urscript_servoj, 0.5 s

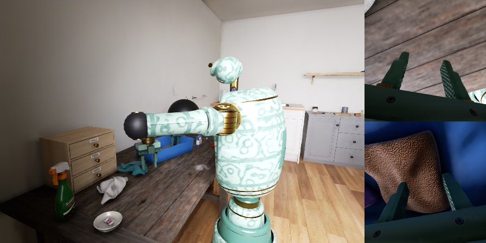R joints 72 43 -65 59 108 -97 59, 599 -369 51, 4 15 -99, -31 -94 -16, 54. L joints 102 49 -103 116 114 -94 59, 444 210 132, 0 -1 -100, -59 -80 1, 51. Torso joints 278. Base. Camera -97 981 539, 42 -89 -19, -91 -42 0
servoj([1.2643, 0.7552, -1.1309, 1.0381, 1.8787, -1.6854, 1.0335]) # right
rq_move(130) # right
servoj([1.7754, 0.8614, -1.7961, 2.0260, 1.9976, -1.6453, 1.0265]) # left
rq_move(138) # left
set_torso([0.278])
set_base([0.000, 0.000, 0.0000])

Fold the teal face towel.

servoj([1.3766, 0.7802, -1.1816, 1.1735, 1.9496, -1.8817, 1.2615]) # right
